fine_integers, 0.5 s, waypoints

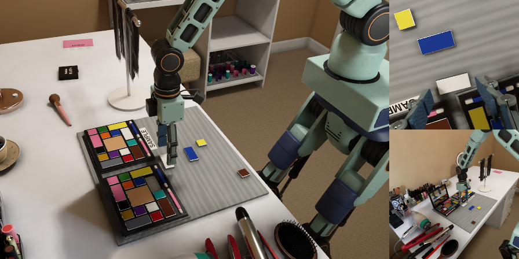R 535 -92 60, 0 0 -100, 7 100 0, 69. Base. Camera 832 635 732, -37 -70 -61, -90 43 5
53506,-9175,6005,-1101,-31365,4,6937,0,0,0

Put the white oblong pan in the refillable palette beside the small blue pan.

53442,-9281,3290,-1118,-31342,83,6938,-20,0,0
